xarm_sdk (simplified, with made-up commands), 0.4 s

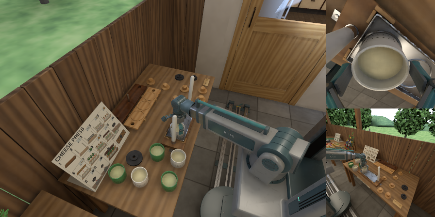R 505 -210 94, 0 0 -100, 64 -77 0, 96. Base. Camera 328 480 1030, 25 -64 -73, -93 -36 -1
arm.set_servo_cartesian([505.3, -210.1, 94.1, -179.9, 0.1, 39.9])
arm.set_gripper_position(850)
base.move(0.0, 0.0, 0.0)

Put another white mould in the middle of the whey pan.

arm.set_servo_cartesian([518.9, -221.6, 176.8, -180.0, 0.1, 39.9])
